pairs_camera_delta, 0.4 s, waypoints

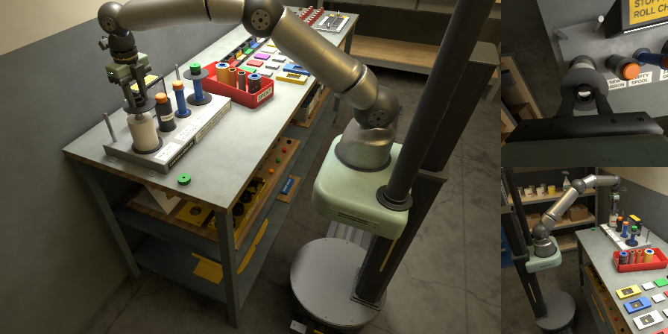R -327 -195 934, 2 74 67, 53 -57 62, 36. Base. Camera 1546, -1 -74 -67

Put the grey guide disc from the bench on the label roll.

position x=-11 y=+0 z=+4 rotation rx=+0.1 ry=-0.2 rz=+0.3 grip=-10 | base forward=+0 left=+0 turn_left=+0.0
